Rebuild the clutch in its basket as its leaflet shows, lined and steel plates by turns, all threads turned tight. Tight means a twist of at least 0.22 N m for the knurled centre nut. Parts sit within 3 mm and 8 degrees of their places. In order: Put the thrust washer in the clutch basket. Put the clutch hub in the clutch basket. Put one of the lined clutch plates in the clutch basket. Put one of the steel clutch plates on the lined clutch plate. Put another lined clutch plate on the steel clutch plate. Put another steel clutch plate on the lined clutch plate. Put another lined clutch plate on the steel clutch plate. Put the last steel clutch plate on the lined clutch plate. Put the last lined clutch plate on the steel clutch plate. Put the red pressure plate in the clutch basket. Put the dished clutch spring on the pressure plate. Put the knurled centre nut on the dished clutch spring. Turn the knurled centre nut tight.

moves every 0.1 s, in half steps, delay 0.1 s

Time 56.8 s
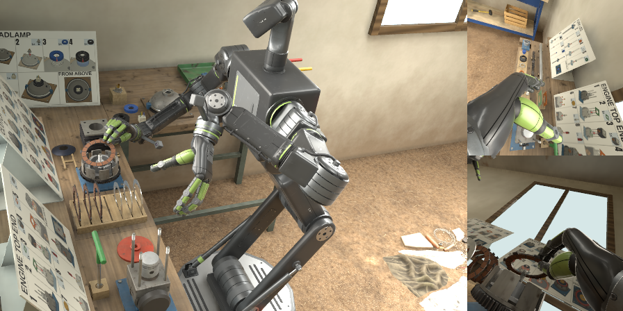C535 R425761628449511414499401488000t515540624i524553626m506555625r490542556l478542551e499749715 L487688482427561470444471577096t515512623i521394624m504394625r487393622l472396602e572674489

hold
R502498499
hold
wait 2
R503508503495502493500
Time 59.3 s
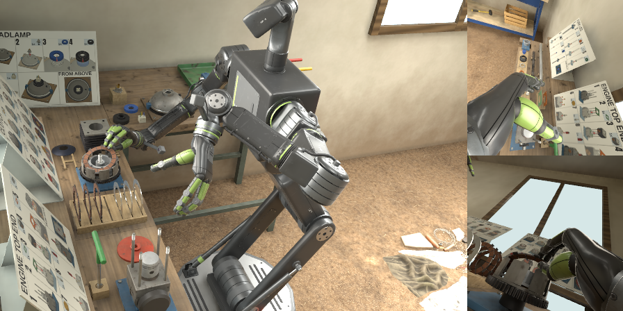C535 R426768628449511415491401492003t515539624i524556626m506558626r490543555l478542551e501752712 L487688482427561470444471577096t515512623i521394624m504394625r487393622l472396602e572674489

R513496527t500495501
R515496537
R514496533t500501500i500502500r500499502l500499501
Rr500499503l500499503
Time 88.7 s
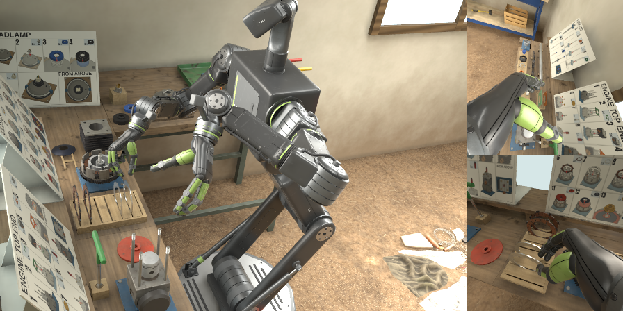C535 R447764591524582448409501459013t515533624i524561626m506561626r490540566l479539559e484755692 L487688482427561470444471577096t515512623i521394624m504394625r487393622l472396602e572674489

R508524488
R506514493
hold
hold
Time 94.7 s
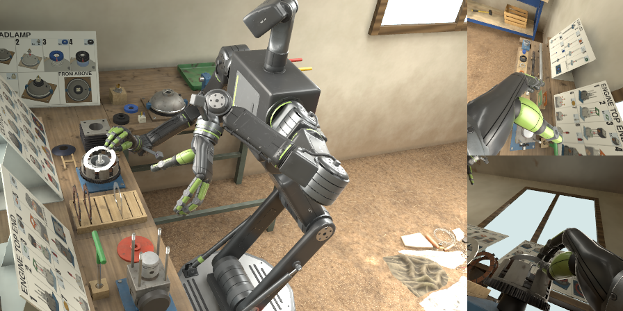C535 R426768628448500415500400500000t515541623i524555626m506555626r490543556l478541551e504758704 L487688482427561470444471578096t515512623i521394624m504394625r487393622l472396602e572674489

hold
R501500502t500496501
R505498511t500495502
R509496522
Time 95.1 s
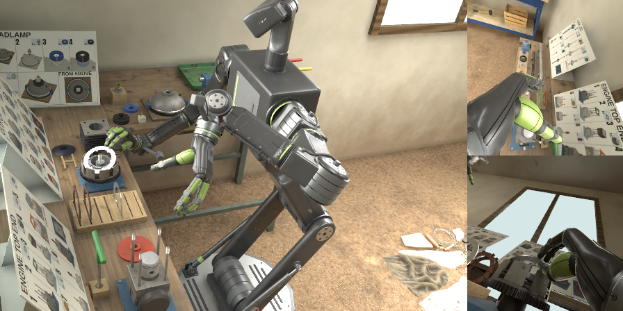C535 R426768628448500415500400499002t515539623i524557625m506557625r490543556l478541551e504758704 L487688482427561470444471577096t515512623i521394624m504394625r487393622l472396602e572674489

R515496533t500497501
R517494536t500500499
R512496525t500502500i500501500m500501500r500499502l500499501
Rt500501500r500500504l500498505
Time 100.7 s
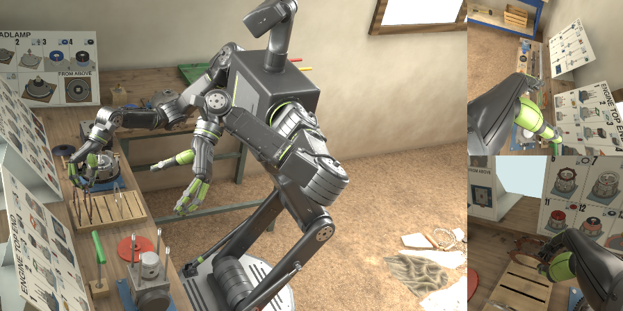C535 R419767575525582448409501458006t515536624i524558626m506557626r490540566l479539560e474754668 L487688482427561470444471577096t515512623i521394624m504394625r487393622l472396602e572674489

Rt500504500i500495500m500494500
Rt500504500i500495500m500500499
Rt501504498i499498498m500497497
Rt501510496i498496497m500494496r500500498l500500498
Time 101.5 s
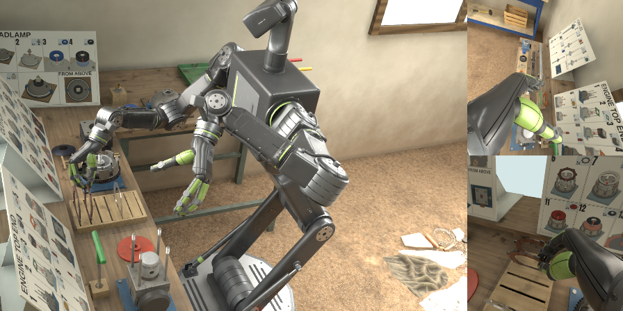C535 R419767575525582448409501458000t515539624i524553625m506554625r490540563l479539557e474754668 L487688482427561470444471577096t515512623i521394624m504394625r487393622l472396602e572674489

hold
R502494504r500500497l500500498
R502476504r500501497l500500498
R502454504499500503500
R502432516496500512500t501512496r500501498l500501498
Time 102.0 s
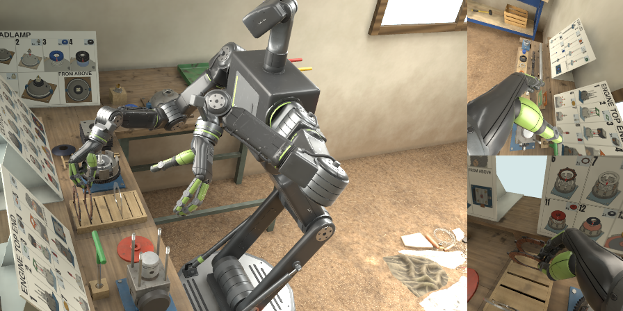C535 R419766575525582448409501458000t515540624i524553625m506554626r490540559l479540554e474754668 L487688482427561470444471577096t515512623i521394624m504394625r487393622l472396602e572674489

R505426528493498520500
R506420536489498526500
R506420541488498529500m500493497r500501499l500501499
R508440542487500531500
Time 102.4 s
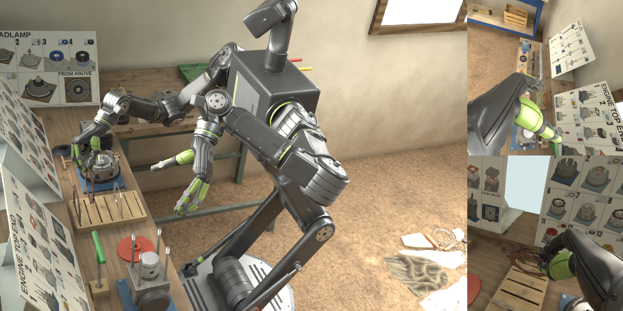C535 R420751580514582444410487458000t515539624i524553625m506553625r490541558l479541552e473753673 L487688482427561470444471577096t515512623i521394624m504394625r487393622l472396602e572674489

R508460542488502533500
R511480543488502533500r499501499l500500499
R510494541488504533500
R510506541488504535500
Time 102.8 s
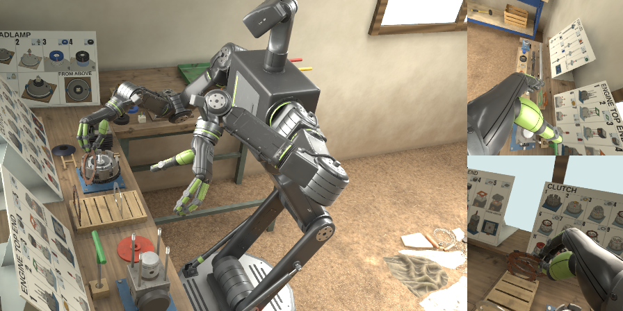C535 R420741588494577437416462462000t515540624i524553625m506553626r490542557l478542551e479755683 L487688482427561470444471577096t515512623i521394624m504394625r487393622l472396602e572674489

R509512539488504535500
R509516539488502535500
R510518541488500535500
R508518542488498535500
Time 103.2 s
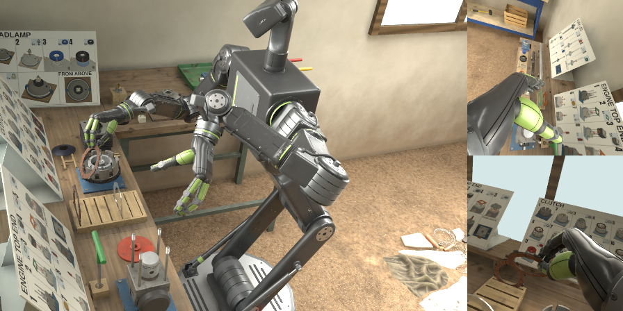C535 R421743597473567431428438469000t515540624i524553625m506553626r490542556l478542551e493759694 L487688482427561470444471577096t515512623i521394624m504394625r487393622l472396602e572674489

R508518540488496535500
R508518542488494535500
R508518542489494532500
R507520545488492535500
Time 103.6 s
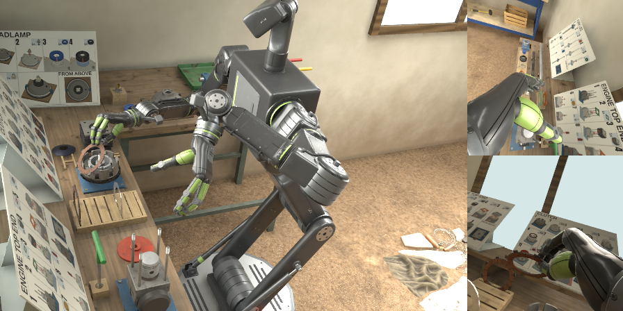C535 R422747605459552426447420473000t515540624i524553625m506553626r490542556l478542551e501756706 L487688482427561470444471577096t515512623i521394624m504394625r487393622l472396602e572674489

R507522545488490535500
R507528549486490536500
R508532551486490534500
R509536555487492531500
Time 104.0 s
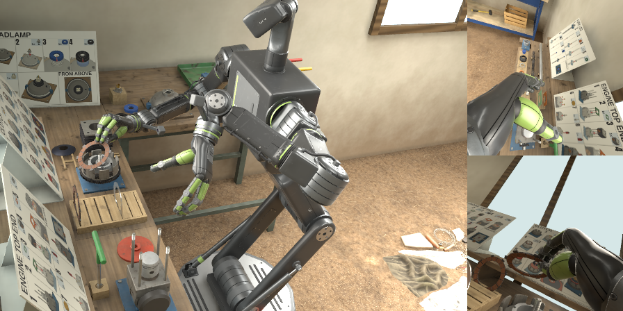C535 R423752614452534419471407478000t515540624i524553625m506553626r490542556l478542551e502750715 L487688482427561470444471578096t515512623i521394624m504394625r487393622l472396602e572674489

R509538555489494531500
R507534549489496526500
R504526537491498521500
R504514520494498513500i499494498m499492495r500501500
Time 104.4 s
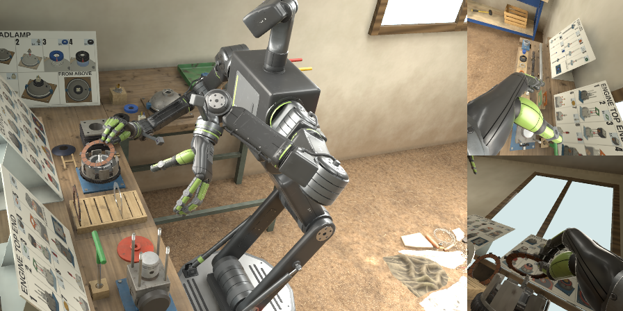C535 R425760626450516415493401486000t515540624i524553625m506553626r490542556l478542551e502750715 L487688482427561470444471578096t515512623i521394624m504394625r487393622l472396602e572674489

R502502506
hold
hold
hold
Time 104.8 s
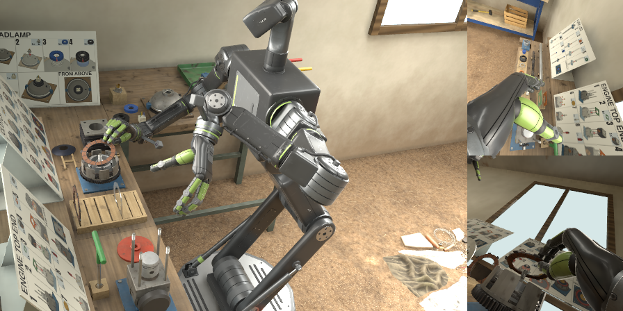C535 R425762628450511414499401488000t515540624i524553625m506553625r490543556l478542551e501751714 L487688482427561470444471577096t515512623i521394624m504394625r487393622l472396602e572674489

hold
R502498499
hold
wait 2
R501508502502496499500
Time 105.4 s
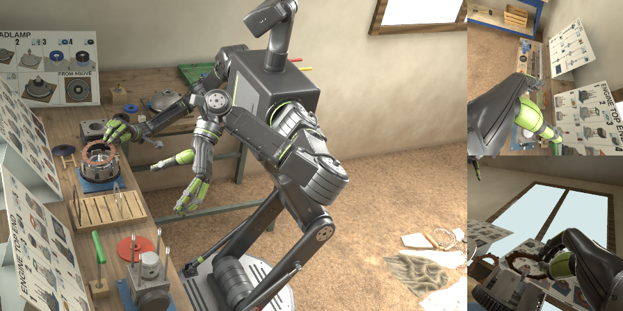C535 R425761628450511414499401488000t515540624i524553625m506553625r490543556l478542551e501751714 L487688482427561470444471577096t515512623i521394624m504394625r487393622l472396602e572674489

R502518504503492497500
R502518504503492497500
R502516504
R503516501
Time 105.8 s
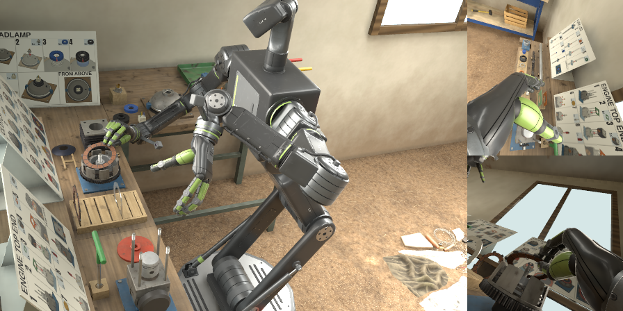C535 R425765628454513412498401486000t515540624i524553625m506553625r490543556l478542551e499750713 L487688482427561470444471578096t515512623i521394624m504394625r487393622l472396602e572674489

R503516501
R503508501
hold
hold
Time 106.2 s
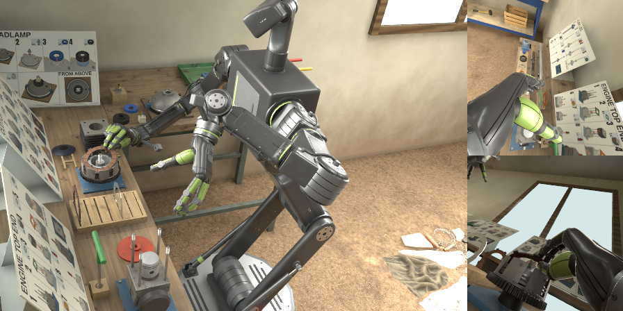C535 R425768628454514412498401486000t515540624i524553625m506553625r490543556l478542551e499751712 L487688482427561470444471577096t515512623i521394624m504394625r487393622l472396602e572674489

hold
Rt500506498i499497499m500496498
Rt499500500i500499500m500499500
Rt500498500i500502500m500502500
Rt500497500i500503500m500503500
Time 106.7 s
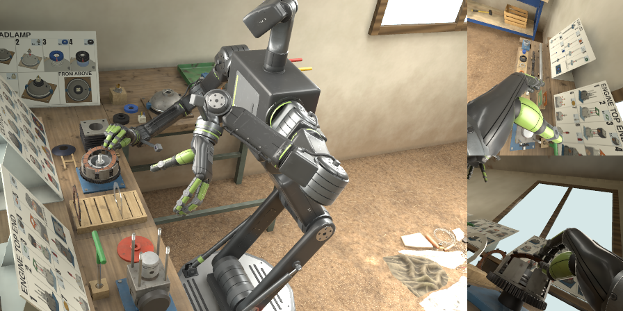C535 R425768628454514412497401486000t515539624i524554626m506554626r490543556l478542551e499751712 L487688482427561470444471577096t515512623i521394624m504394625r487393622l472396602e572674489

hold
R501500502
R503498507
R507496517
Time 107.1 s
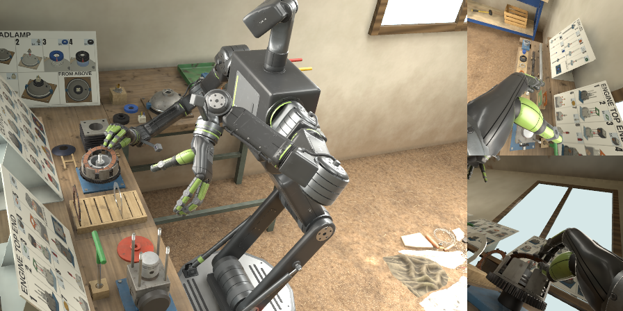C535 R425768628454514412498401486003t515538623i524557625m506557626r490543556l478542551e499751712 L487688482427561470444471577096t515512623i521394624m504394625r487393622l472396602e572674489

R511496528
R515496537
R515496533i500501500m500501500r500500501l500500501
R508496519r500498504
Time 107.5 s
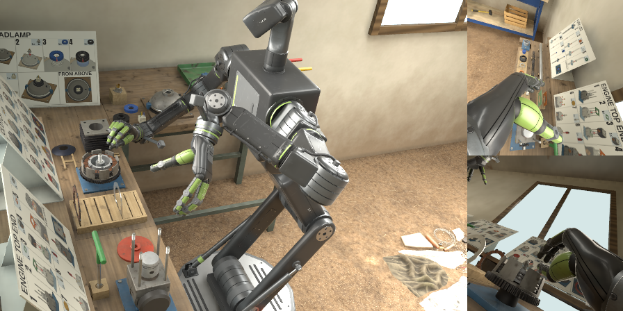C535 R427768635454514412497401486005t515536624i524557625m506557626r490543556l478542551e501749716 L487688482427561470444471578096t515512623i521394624m504394625r487393622l472396602e572674489

R502498504r500499503l501498505
Rr500498507l501499503
Ri499500500r500499505l501498506
Rr500500504
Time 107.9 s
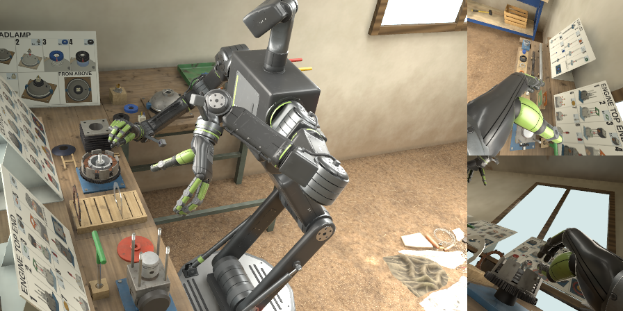C535 R428767636454514412497401486006t515536624i524558625m506558626r490541562l478540555e502748717 L487688482427561470444471577096t515512623i521394624m504394625r487393622l472396602e572674489

Rr500500502l500499504
R503500501r500500502
hold
hold
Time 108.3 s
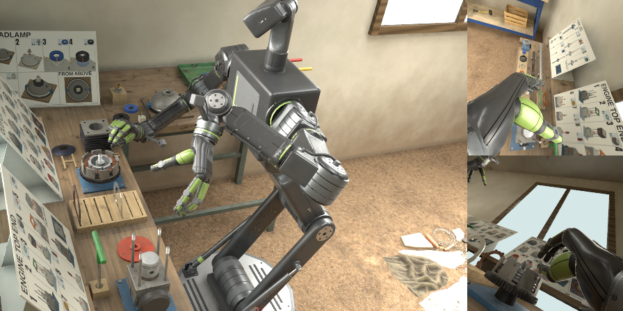C535 R428768636454514412497401486006t515536624i523558625m506558626r490541565l478539559e502748717 L487688482427561470444471577096t515512623i521394624m504394625r487393622l472396602e572674489

hold
R500472500
R499444498t500497501i500503500m500503500
R495430493501502497500
R485426484501504491500
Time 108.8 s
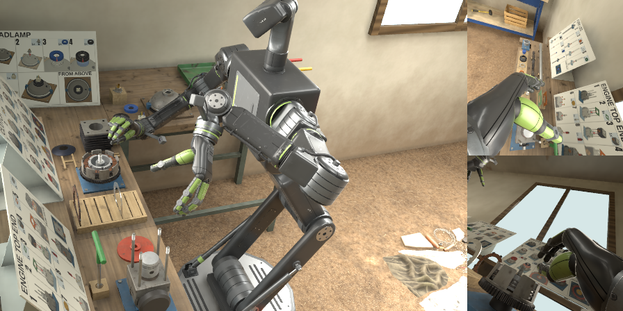C535 R428762635454514412497401486007t515536624i523558625m506558626r490541566l478539559e502746719 L487688482427561470444471577096t515512623i521394624m504394625r487393622l472396602e572674489

R468420468503506481500
R450416451505510470500
R442432437506512461500
R442454431505512455500
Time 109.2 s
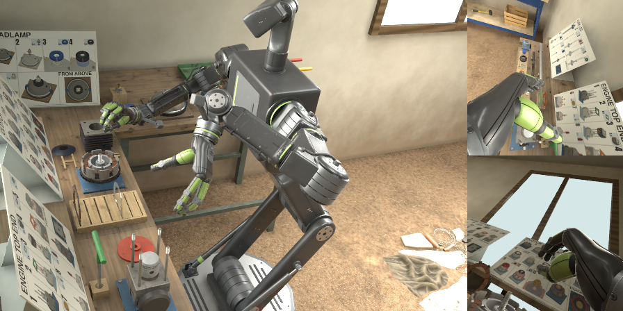C535 R421746629453523415483403484012t515534625i523561625m506560626r490541566l478539559e500741723 L487688482427561470444471577096t515512623i521394624m504394625r487393622l472396602e572674489

R449474428508510449500
R462488427509508447500
R478494429508506445500
R492496432509504447500
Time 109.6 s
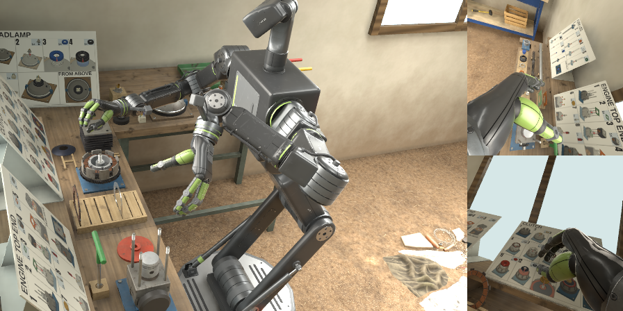C535 R411740614460544419448417480012t515534625i523561625m506560626r490541566l478539559e491746714 L487688482427561470444471577096t515512623i521394624m504394625r487393622l472396602e572674489

R509494436513502447500
R523494441515500446500
R537494448518498448500
R550496454521494450500
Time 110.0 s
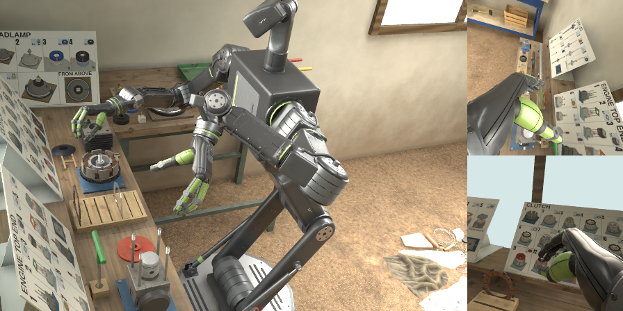C535 R413740600481563424420445475012t515533625i523561625m506560626r490541566l478539559e484751700 L487688482427561470444471577096t515512623i521394624m504394625r487393622l472396602e572674489

R564506465524492453500
R573522477528492456500
R567550490526492463500
R559572497522492474500
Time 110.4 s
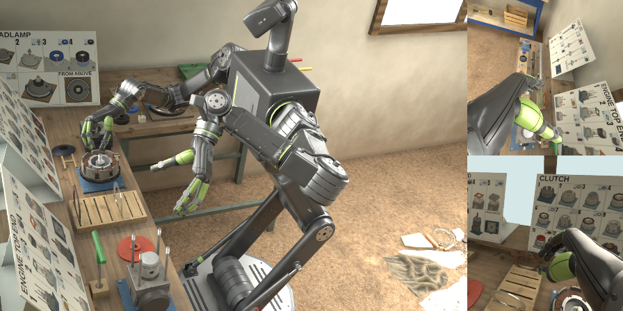C535 R426743592509577437409481464012t515533625i523561625m506561626r490541566l478539559e475749691 L487688482427561470444471577096t515512623i521394624m504394625r487393622l472396602e572674489

R546574496516494481500
R534560493510496487500
R523548487507498495500
R517538482
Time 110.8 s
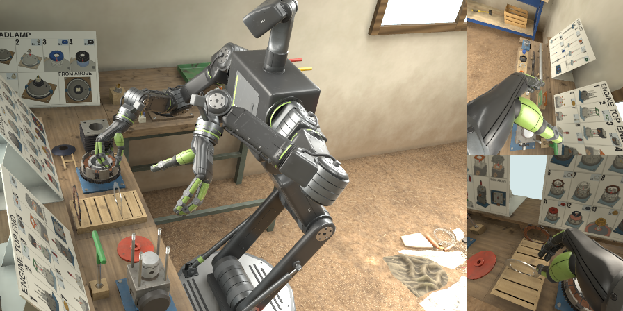C535 R437758591524581447409500458012t515533625i523561625m506561626r490541566l478539559e478752690 L487688482427561470444471577096t515512623i521394624m504394625r487393622l472396602e572674489

R508520488500500500500
hold
R501498502
hold
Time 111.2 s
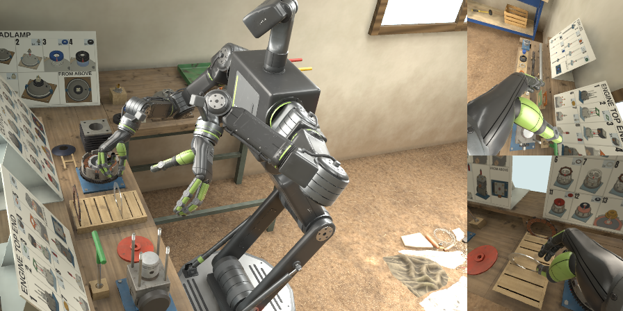C535 R439763588525582448409501458012t515533625i523561625m506560626r490541566l478539559e480754688 L487688482427561470444471577096t515512623i521394624m504394625r487393622l472396602e572674489

hold
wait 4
R505510496
R509522490
R510526487
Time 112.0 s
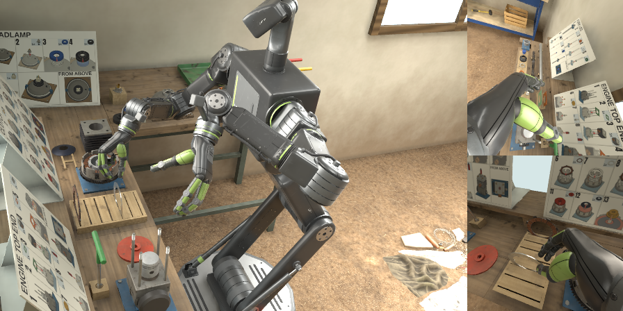C535 R440765587525582448409501458012t515533625i523561625m506560626r490541566l478539559e480754688 L487688482427561470444471577096t515512623i521394624m504394625r487393622l472396602e572674489

R511522489
R509514494
hold
hold
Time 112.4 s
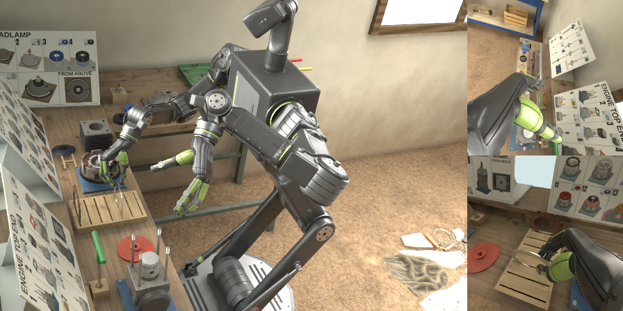C535 R441769585525582448409501458012t515533625i523561625m506560626r490541566l478539559e482756686 L487688482427561470444471577096t515512623i521394624m504394625r487393622l472396602e572674489

R499498503t500507500i500495500m500494500
hold
Rt500507500i500494500m500494500
Rt500505499i500494499m500494499
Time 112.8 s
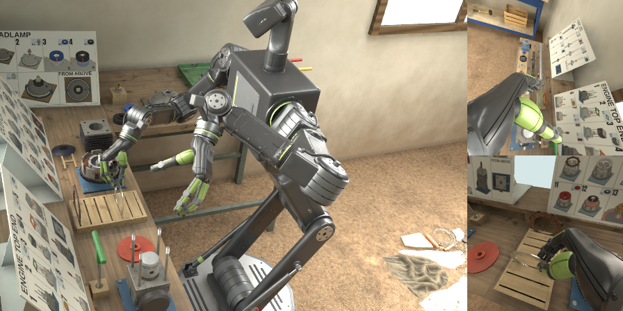C535 R441769585524582448409501458002t515539625i523557626m506556626r490541566l478539559e482756686 L487688482427561470444471577096t515512623i521394624m504394625r487393622l472396602e572674489

Ri500494500m500499499
Rt501507498i500498499m500497498
Rt501512496i499497498m500495497r500500497l501501498
Rt502517494i498495497m500492496
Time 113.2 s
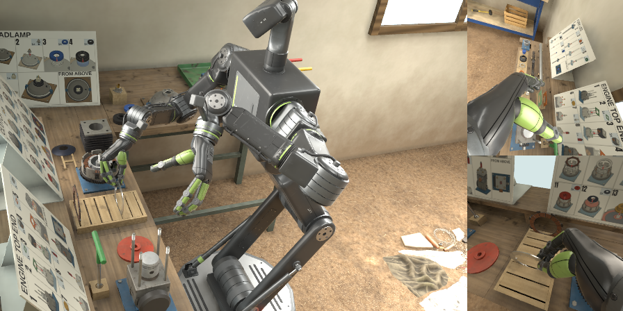C535 R441769585524582448409501458000t515540625i524554626m506555626r490541566l478539559e482756686 L487688482427561470444471577096t515512623i521394624m504394625r487393622l472396602e572674489

Rt502515494i498494497r500500497l501501497
R501494502i498493497r500500497
R501476502l501500498
R500452504499500503500m499492496r500500497l500500498
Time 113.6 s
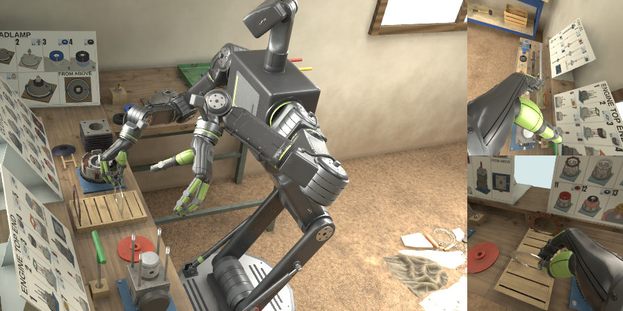C535 R441768585525582448409501458000t515542624i523554625m507554625r490541562l479540556e482756686 L487688482427561470444471577096t515512623i521394624m504394625r487393622l472396602e572674489

R497434514494500513500
R495424524491498521500r500501497l500500498
R493420531487498527500
R490422534485498532500r500501497l500501498
